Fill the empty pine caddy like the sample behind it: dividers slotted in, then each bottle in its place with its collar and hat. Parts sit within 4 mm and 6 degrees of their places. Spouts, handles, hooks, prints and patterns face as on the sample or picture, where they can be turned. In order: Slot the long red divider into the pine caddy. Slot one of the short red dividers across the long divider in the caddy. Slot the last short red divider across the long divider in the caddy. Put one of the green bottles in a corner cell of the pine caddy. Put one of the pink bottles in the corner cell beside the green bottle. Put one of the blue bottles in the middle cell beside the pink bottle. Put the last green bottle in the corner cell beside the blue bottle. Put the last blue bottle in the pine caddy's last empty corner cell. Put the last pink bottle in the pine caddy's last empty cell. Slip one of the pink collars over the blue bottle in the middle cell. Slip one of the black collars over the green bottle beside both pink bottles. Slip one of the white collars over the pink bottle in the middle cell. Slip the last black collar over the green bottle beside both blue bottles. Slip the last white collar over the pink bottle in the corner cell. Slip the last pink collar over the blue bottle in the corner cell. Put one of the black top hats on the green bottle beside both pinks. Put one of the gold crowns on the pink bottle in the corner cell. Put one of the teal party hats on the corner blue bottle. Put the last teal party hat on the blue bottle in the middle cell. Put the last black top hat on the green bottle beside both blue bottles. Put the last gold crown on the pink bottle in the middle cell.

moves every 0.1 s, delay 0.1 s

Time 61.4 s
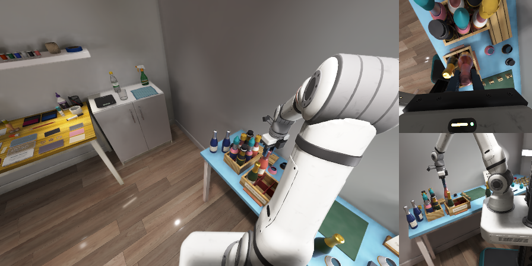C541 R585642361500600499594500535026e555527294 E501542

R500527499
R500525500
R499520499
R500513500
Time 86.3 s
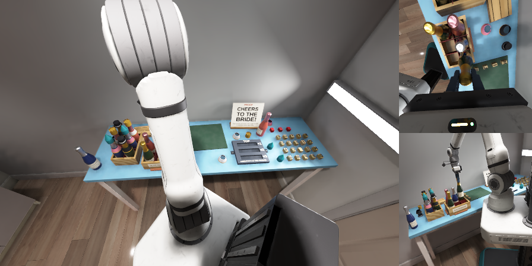C548 R460637370500600499510501600027e484520302 E443549

R500516500
R500523500
R500527500
R500526500
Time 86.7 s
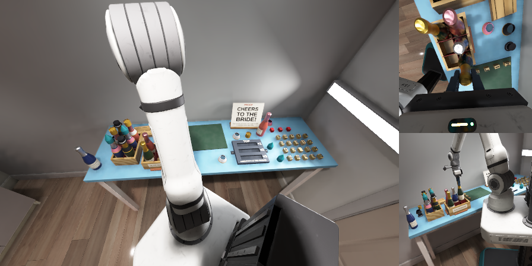C548 R460646371500600500510500600027e482522308 E443549

R500519499
R500513499
hold
hold
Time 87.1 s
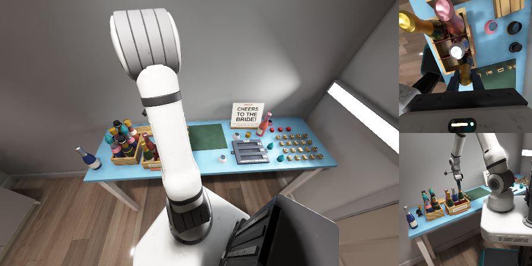C548 R460652371500600499510501600027e480524313 E443549

hold
R500500500
R500501500
hold
hold
R500498500
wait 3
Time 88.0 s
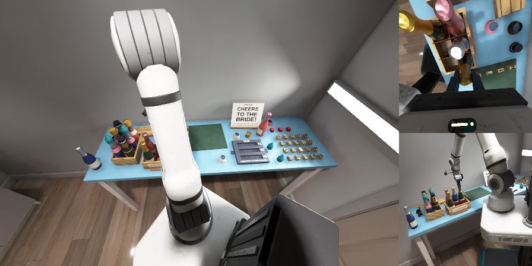C548 R460652371500600499510501600027e480524313 E443549

R500500500500500500514
hold
hold
hold
hold
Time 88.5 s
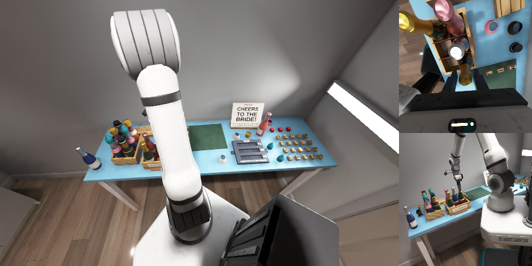C548 R460652371500600499510501600041e480524313 E443549

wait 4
R498493500
R494484500
R483473500500498500500
R471467500500495500510
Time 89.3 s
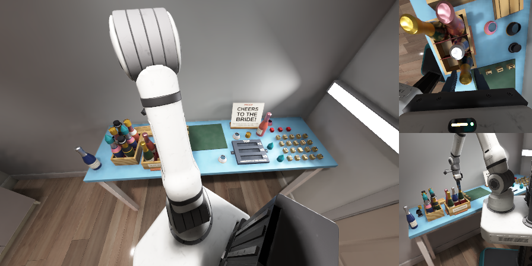C548 R458648371500600499510501600041e480522309 E443549

R455467500500493500500
R445472498500491500500
R439478496500489500500
R438481494500488500500
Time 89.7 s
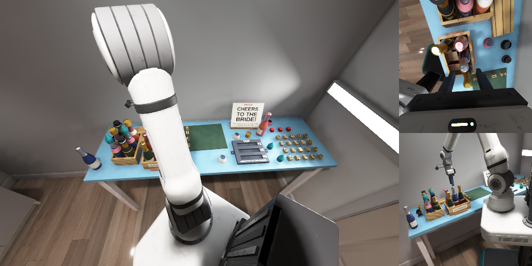C548 R440636370501600500499500600051e475522305 E443549

R437483491500487501500
R437485489500486501500
R437487486499486501500
R438490484499486500500
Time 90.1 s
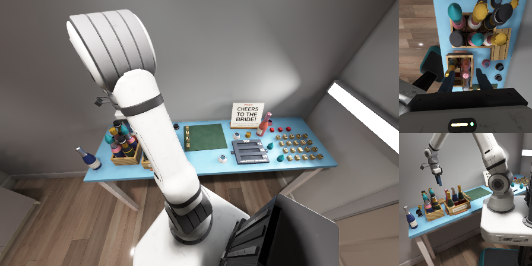C548 R415629367501600500481500598051e466524306 E443549

R438496481500486500500
R438502479500485501500
R439507477500486501500
R439509478500487501500
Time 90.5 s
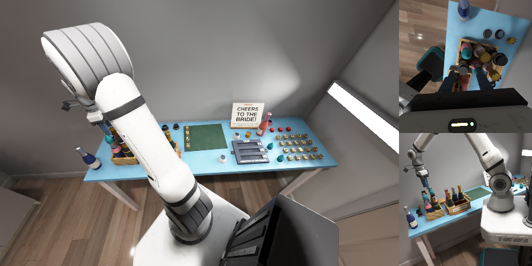C548 R390628359501600500461501592051e453530307 E443549

R440511477500488500500
R441513477500488500500
R446515479500490501500
R454516483500492501500
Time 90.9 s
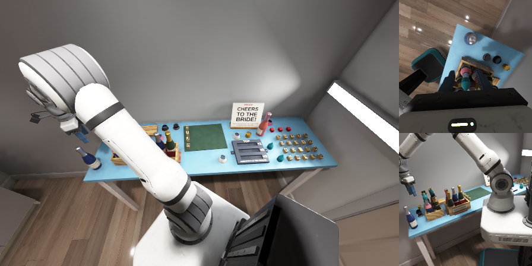C548 R366633350502600500446501584051e438539307 E443549

R468516488500495501500
R481515493500497501500
R492509497
hold
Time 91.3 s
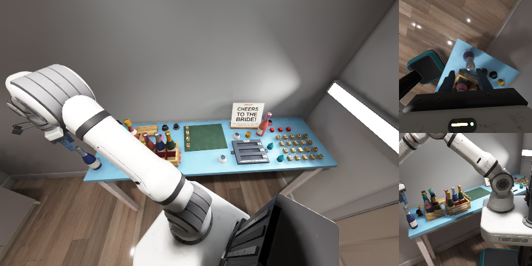C548 R354639346501600500441500581051e430544307 E443549

hold
hold
R499503505
R497508510
R497516510
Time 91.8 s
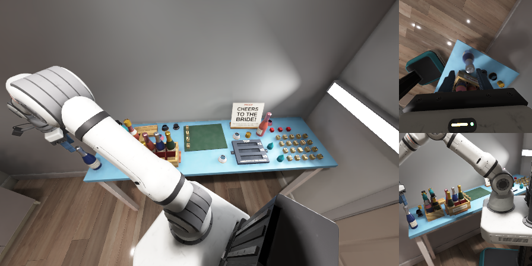C548 R353640347500600500441500581051e429546308 E443549

R498521506
R500524502
R500524501500500500500
R500521501
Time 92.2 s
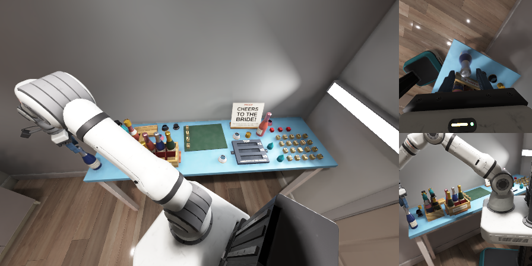C548 R353649349501600500441500581051e426550310 E443549

R500515500
R500508500
hold
R500500500
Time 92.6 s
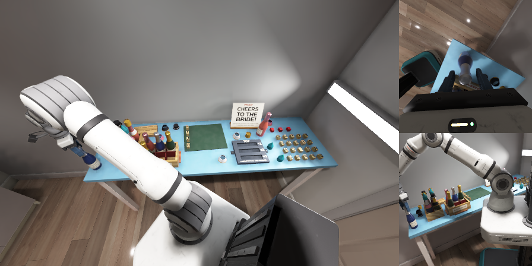C548 R353654349501600500441501581051e425551311 E443549

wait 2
R500499500500500500460
R500499500500500500460
R500500500500500500460
hold
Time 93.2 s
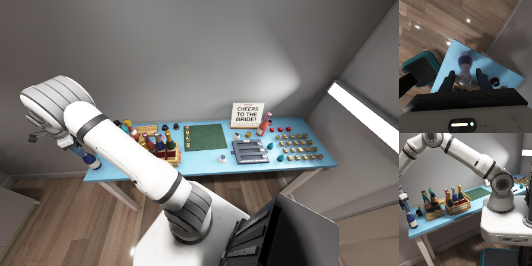C548 R353654349501600500441500581045e425551311 E443549

R500500500500500500460
hold
hold
hold
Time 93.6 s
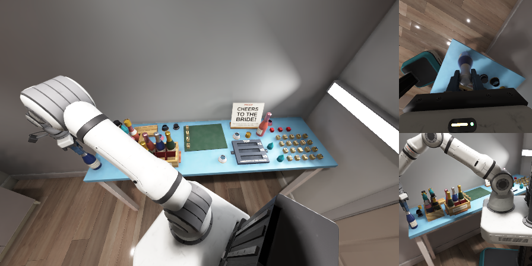C548 R353654349501600500441501581026e425551311 E443549

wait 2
R501490499
R502480498
R508469494500502500500
R517464489500504500500
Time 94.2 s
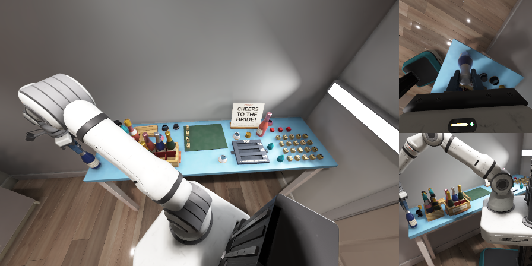C548 R354648348501600500442501581026e428548309 E443549

R531469481500507501500
R544477475500509501500
R554484472500511500500
R557485474500511499500
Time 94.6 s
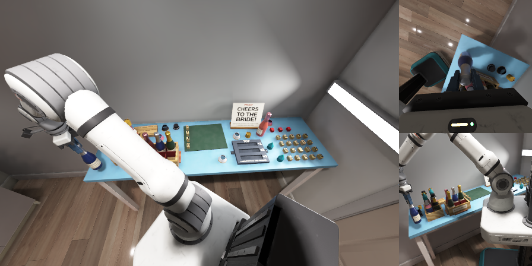C548 R369639339500600500452500587026e442534302 E443549

R559486478500512499500
R560487482499513499500
R562488486499514500500
R562489491500514500500
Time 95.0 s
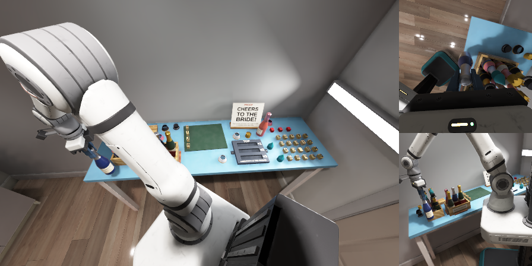C548 R393634331500600499468501595026e460523294 E443549

R564490497500514500500
R563491501500514499500
R563492507500515499500
R562492512500514500500
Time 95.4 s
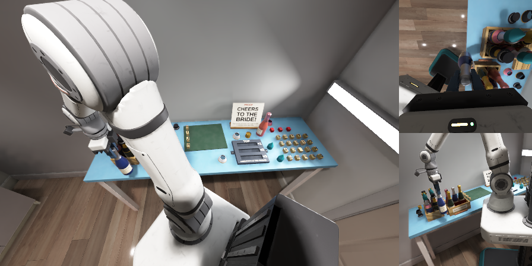C548 R418631331501600500487500599026e479517287 E443549

R561494519500514500500
R559495524500513500500
R556496530500512499500
R553497535500511500500
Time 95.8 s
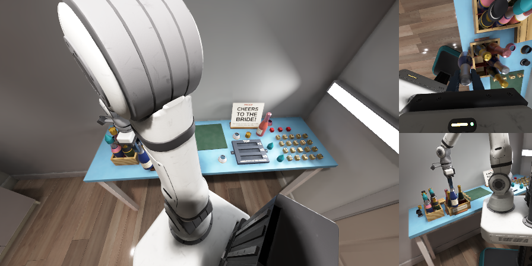C548 R442630340500600499505501600026e489516281 E443549

R548499538500510500500
R542501537500509500500
R530503530500506499500
R519505521500503499500
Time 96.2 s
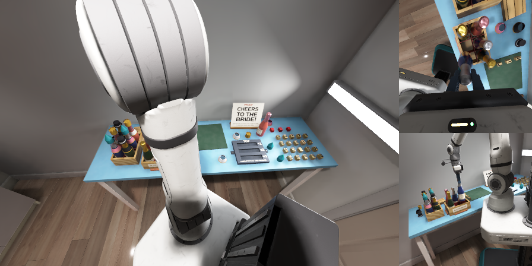C548 R459631353500600499518501598026e489516285 E443549

R509505511
R503505505
R500503501
R500502500
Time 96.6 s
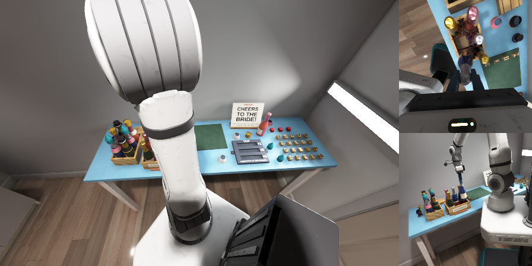C548 R461633356500600499518501598026e488517289 E443549

hold
hold
hold
R500502500
R500507500
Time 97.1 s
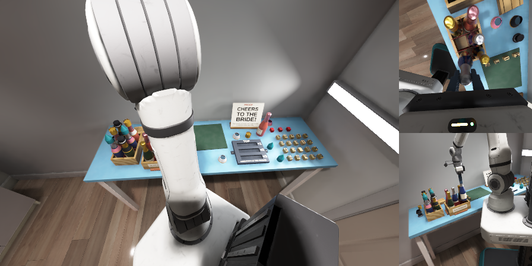C548 R461634356500600499518501598026e488517289 E443549

R500511500
R500512500500499500500
R500517500
R501523500
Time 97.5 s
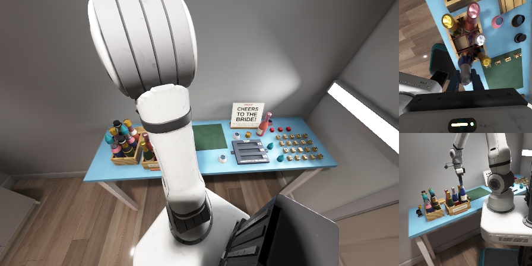C548 R461639356500600499517500598026e486517293 E443549

R500527500
R500526500
R500520499
R501513499
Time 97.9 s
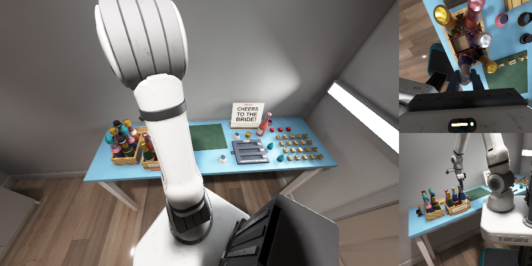C548 R461650356500600500517500598026e483520302 E443549

R500505500
R500501500
hold
hold
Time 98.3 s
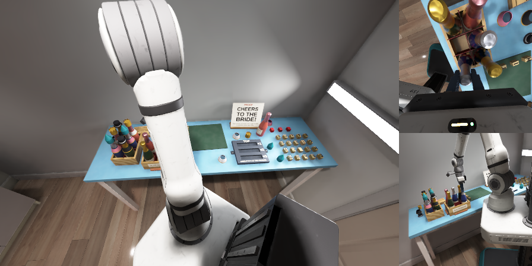C548 R461652356500600499517500598026e482520303 E443549

R500498500
hold
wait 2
R500500500500500500514
hold
